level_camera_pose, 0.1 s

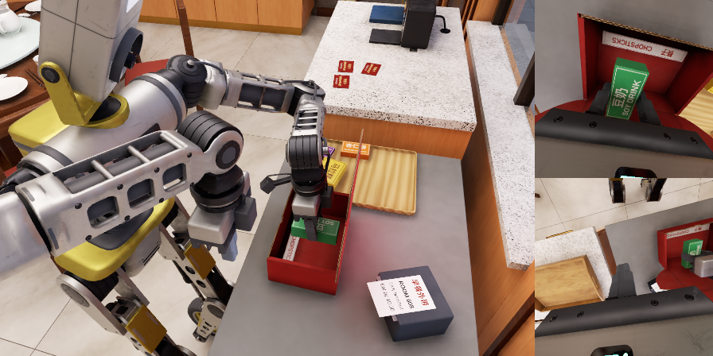R -76 489 359, 0 100 0, 28 0 96, 0. L 78 675 557, 13 99 -4, 30 0 96, 44. Base. Camera 1600, -3 69 73, 100 4 0
R481622340500600500528500596000 L520669389513599496530500596044 B500500500

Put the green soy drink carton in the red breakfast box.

L519669387514599496528500596040
